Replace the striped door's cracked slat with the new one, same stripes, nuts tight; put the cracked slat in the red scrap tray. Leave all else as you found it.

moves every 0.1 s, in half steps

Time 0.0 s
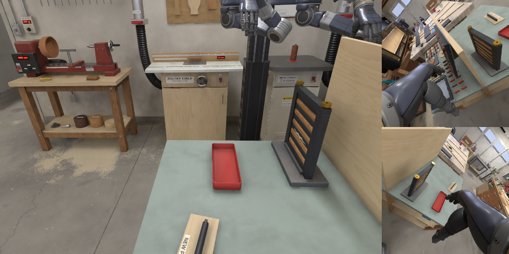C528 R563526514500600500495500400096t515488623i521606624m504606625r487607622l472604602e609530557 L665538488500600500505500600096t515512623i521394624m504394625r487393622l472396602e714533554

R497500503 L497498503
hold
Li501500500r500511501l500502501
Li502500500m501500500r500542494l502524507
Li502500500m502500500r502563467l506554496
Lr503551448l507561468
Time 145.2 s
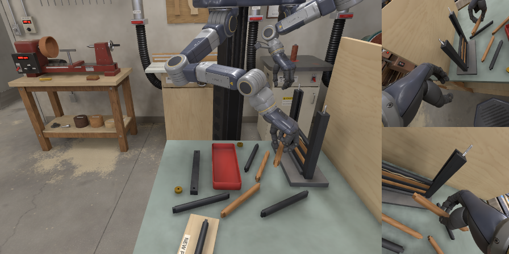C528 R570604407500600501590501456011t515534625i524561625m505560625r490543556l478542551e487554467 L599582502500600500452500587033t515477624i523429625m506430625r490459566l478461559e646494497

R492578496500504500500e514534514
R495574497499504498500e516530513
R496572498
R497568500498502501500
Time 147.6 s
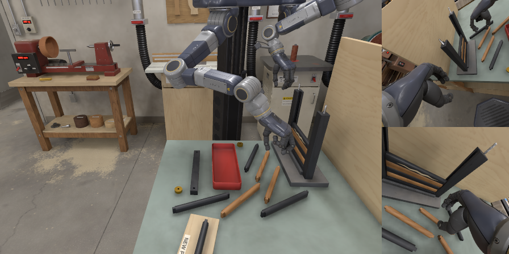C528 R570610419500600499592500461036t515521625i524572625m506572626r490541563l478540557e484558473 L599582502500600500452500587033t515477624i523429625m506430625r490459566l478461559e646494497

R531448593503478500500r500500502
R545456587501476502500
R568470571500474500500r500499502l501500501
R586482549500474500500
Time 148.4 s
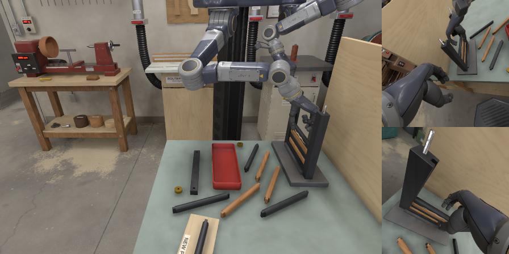C528 R600602437499600500600501492036t515521625i524572625m506572626r490540566l479540559e498555459 L600582502500600500451499587033t515477624i523429625m506430625r490459566l478461559e646494497

R524500501
hold
hold
hold
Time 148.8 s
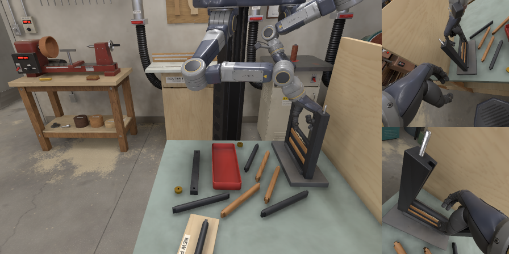C528 R601602437499600500600501493036t515521625i524572625m506572626r490540566l479540559e501555457 L599582502500600500452500587033t515477624i523429625m506430625r490459566l478461559e646494497

hold
hold
R500516503t500506500i500495500m500494500
R500532503
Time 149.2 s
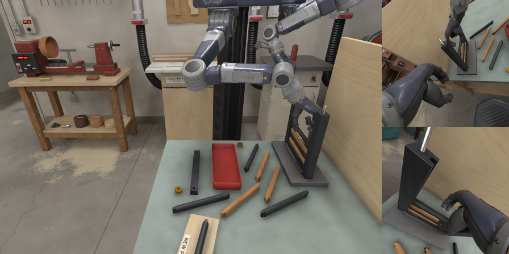C528 R601605437499600500600501493031t515523625i524570625m506569626r490540566l479540559e501556458 L599582502500600500451500587033t515477624i523429625m506430625r490459566l478461559e646494497

R500534503t500506500i500495500m500494500
R501530502t500506500i500495500m500494500
R501518502t500505500i500495500m500494500
Rt500505500i500495500m500494500
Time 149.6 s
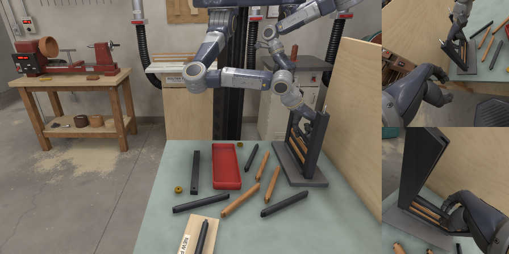C528 R601610437500600500600500493019t515530625i524564625m506563626r490540566l479540559e502559460 L599582502500600500452500587033t515477624i523429625m506430625r490459566l478461559e646494497

Rt500506500i500495500m500494500
Rt500501500i500495500m500497500
Rt500500499i500495500m500499499
Rt501507498i500498499m500496498
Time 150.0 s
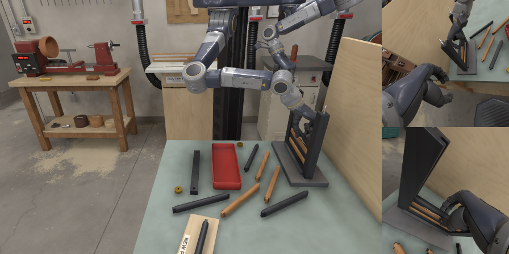C528 R601610437500600500600500493015t515530625i524559626m507560626r490540566l479540559e502559460 L599582502500600500452500587033t515477624i523429625m506430625r490459566l478461559e646494497

Rt501516495i499496498m499493497r500500498l500500499
Rt502523493i498493497m499490496r500500497l500500497
Rt502524492i498491497m499489495
Rr500500497
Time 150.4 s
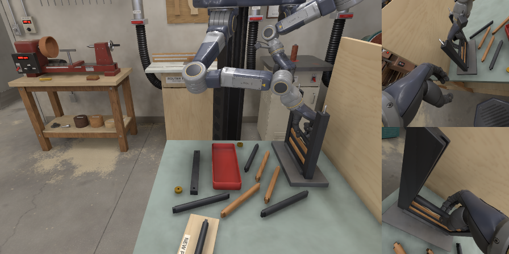C528 R601610437500600500600500493012t515533625i524560625m506560626r490540563l479540557e502559460 L599582502500600500452500587033t515477624i523429625m506430625r490459566l478461559e646494497

R500496503t503522493m499488495r500500497l501501498
R500478503i498490497l501501498e498486491
R501454502r500500497l500501498e497476484
R503424503e498466478
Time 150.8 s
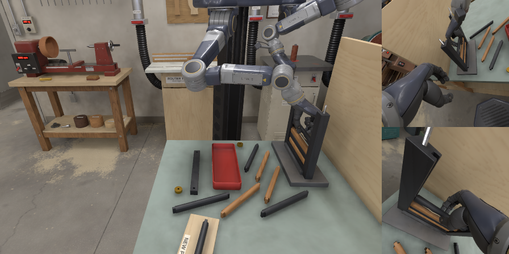C528 R601604437500600500600500493012t514533625i523560626m505560626r490540560l479541554e501556458 L599582502500600500451500587033t515477624i523429625m506430625r490459566l478461559e646494497

R503402503i499490496r500501497l500500498e499458473
R500390503e500450469
R501388504l500501498e503446469
R503388503t502522492r499501498e507444471
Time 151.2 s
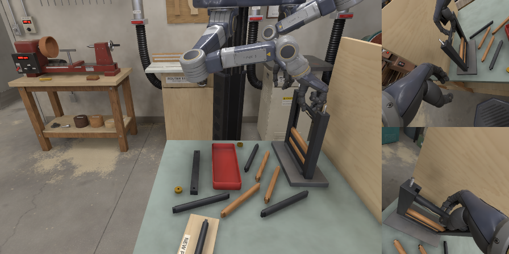C528 R601580437500600500600500493012t515533625i524559625m505559626r491541557l478541552e501546452 L599582502500600500452500587033t515477624i523429625m506430625r490459566l478461559e646494497

R500390503e509442472
R493398503e504446479
R484412503500500503500r500502499l500500499e499450486
R467444501501500504500
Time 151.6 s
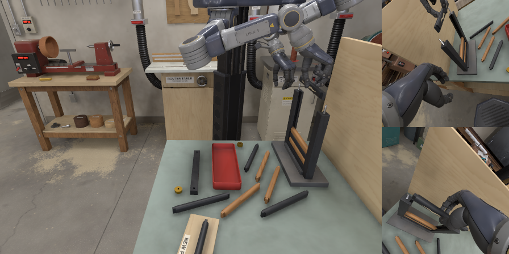C528 R599559437499600500600501493012t514533625i524560625m505559626r490543556l478542551e501534448 L599582502500600500452500587033t515477624i523429625m506430625r490459566l478461559e646494497

R452480501499500506500
R435520499501500507500
R423550498502500509500
R418566497500500510500e445530547
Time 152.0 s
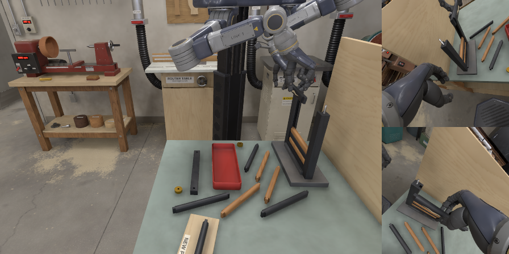C528 R586564436494600501600506493012t514533625i524560625m505559626r490543555l478542551e492536454 L599582502500600500452499587033t515477624i523429625m506430625r490459566l478461559e646494497

R419570498502500512500e443528551
R419572498502500512500e453532553
R419572498499500511500e457530555
R419572498499500511500e460528558
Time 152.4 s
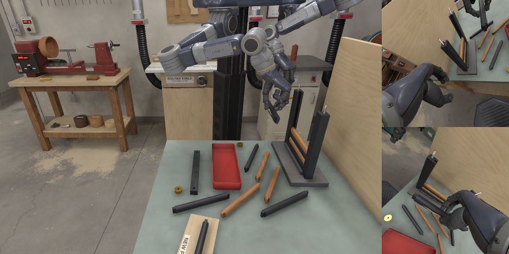C528 R567580435486599501599514493012t514533625i524560625m505559626r490543555l478542551e481543466 L599582502500600500452500587033t515477624i523429625m506430625r490459566l478461559e646494497

R419572498500500510500e466524556
R419572498500500510500e470520555
R419570498502500512500e475516551
R419570498502500512500e479514548
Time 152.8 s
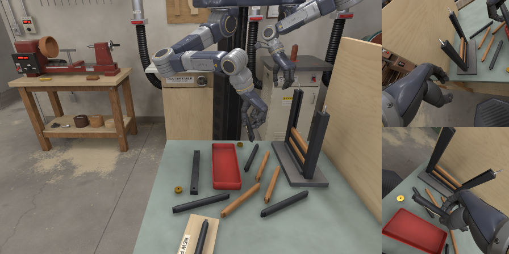C528 R547598434478597502597522493011t514533625i524560625m505559626r490543555l478542551e474548479 L599582502500600500451500587033t515477624i523429625m506430625r490459566l478461559e646494497

R418572497500500510500e481512546
R421572497500500510500
R425574499500500510500
R439580501499500508500
